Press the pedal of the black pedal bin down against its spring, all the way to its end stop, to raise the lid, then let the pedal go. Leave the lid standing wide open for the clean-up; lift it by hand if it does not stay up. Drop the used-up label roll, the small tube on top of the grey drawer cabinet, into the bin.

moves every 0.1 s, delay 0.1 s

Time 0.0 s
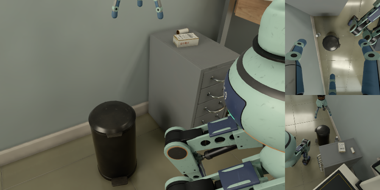C537 R497555437500600500494500400142t500418647i571541647m429541647e530428388

hold
R500502500
R500508500e499508500
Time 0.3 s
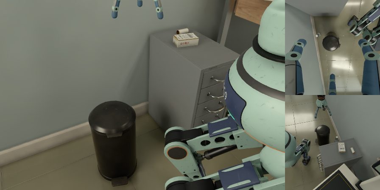C537 R497555437500600501494500400142t500418647i571541647m429541647e530428388

R499516500e498517498
R500523500e496523498
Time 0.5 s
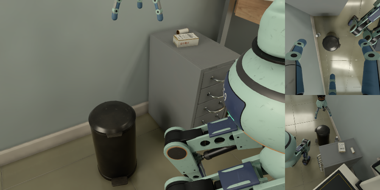C537 R497558437500600500494500400142t500418647i571541647m429541647e529429388

R500526500e495524500
R500526500e494524500
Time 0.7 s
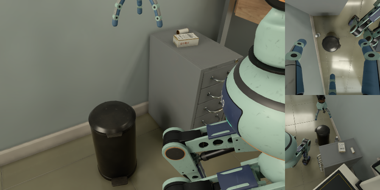C537 R497563437500600501494501400142t500418647i571541647m429541647e528434387

R499522500e496522498
R499520500e496521497
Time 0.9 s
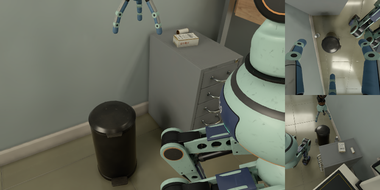C537 R497569437500600500494500400142t500418647i571541647m429541647e527440388

R500519500e497520497
R500519500e497520497
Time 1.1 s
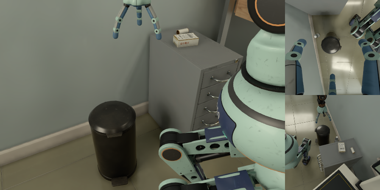C537 R497573437500600500494500400142t500418647i571541647m429541647e526444387

R500519500e497519498
R501519500e497518499
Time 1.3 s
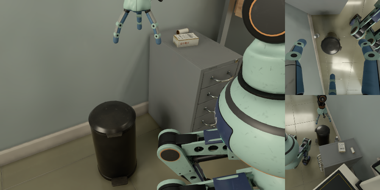C537 R497577437499600501494501400142t500418647i571541647m429541647e526449386

R501517500e498516499
R501512500e500513498
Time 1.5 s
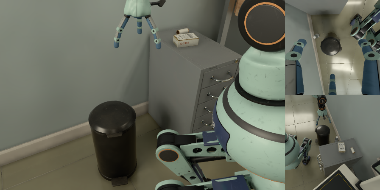C537 R497581437500600501494501400142t500418647i571541647m429541647e525453386

R501506500
R500502500
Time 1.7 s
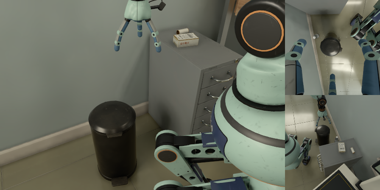C537 R497584437500600500494500400142t500418647i571541647m429541647e525456386

hold
hold
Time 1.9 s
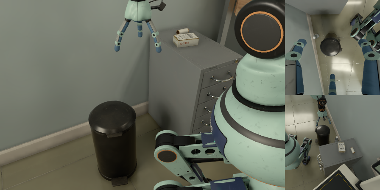C537 R497584437500600501494501400142t500418647i571541647m429541647e525456386

hold
R496517485503505498500t500505500i495497500m505497500
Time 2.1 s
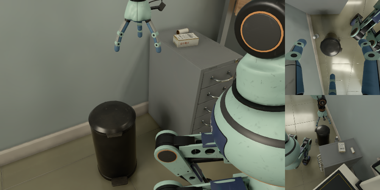C537 R497584437500600501494501400142t500418647i571541647m429541647e525456386

R493534471506509496500t500512500i490494500m510494500
R492541466506510496500t500512500i490494500m510494500
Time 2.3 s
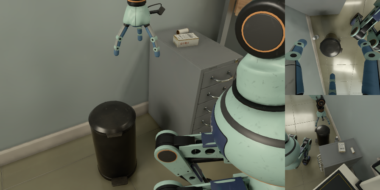C537 R496589433502600503489504401140t500421647i568539647m432539647e523457386

R492541466506511498500t500509499i491495499m509495499
R492541466505511500500t500506500i491495500m509495500
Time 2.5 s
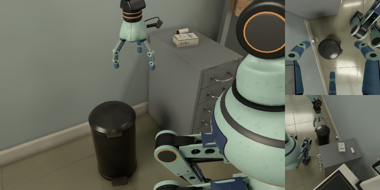C537 R494598426505600508482508402123t500430647i560535647m440535647e519459385

R492541466503511502500t500505500i490495500m510495500
R493541468501511504500t500506500i490494500m510494500
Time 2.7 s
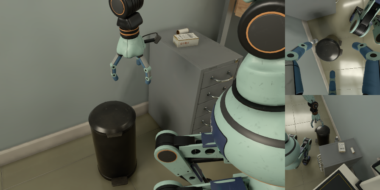C537 R492607419505599511474512404113t500434647i555532647m445532647e513463385

R494541468500510505500t500507500i490494500m510494500
R494542469500510505500t500508500i490494500m510494500
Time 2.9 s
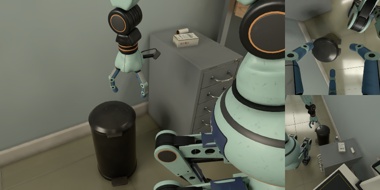C537 R491616412503599511466511407101t500438647i549528647m451528647e506468385

R493542469499510505500t500508500i490494500m510494500
R492543470499510505500t500508500i490494500m510494500
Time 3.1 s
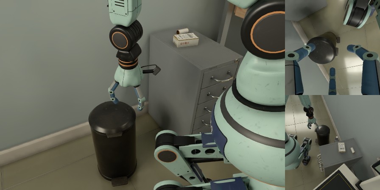C537 R490625405500599510459510409089t500443647i543525647m457525647e500475386

R492543470499509505500t500508500i490494500m510494500
R492544471498509505500t500509500i489494500m511494500
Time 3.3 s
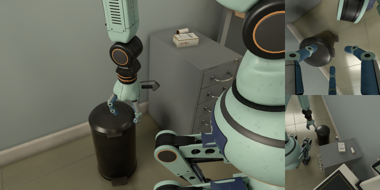C537 R488634399498599510452508413076t500448647i537521647m463521647e493483385

R491545473498509505500t500511500i489494500m511494500
R490546477498509505500t500512500i489494500m511494500
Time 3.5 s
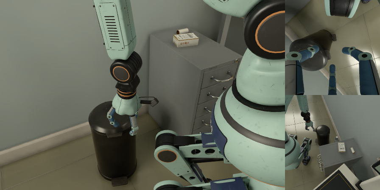C537 R486644393495599509446505416063t500453647i531518647m469518647e486492383

R490547480498509505500t500512500i489494500m511494500
R489549484498508505500t500512500i489493500m511493500
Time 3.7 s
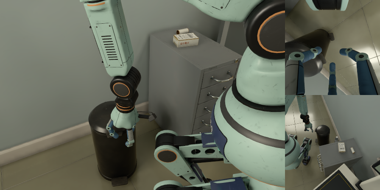C537 R484654388492599508440502420048t500461647i525514647m475514647e481503381

R487550488499507504500t500513500i489493500m511493500
R487551493499507504500t500513500i489494500m511494500
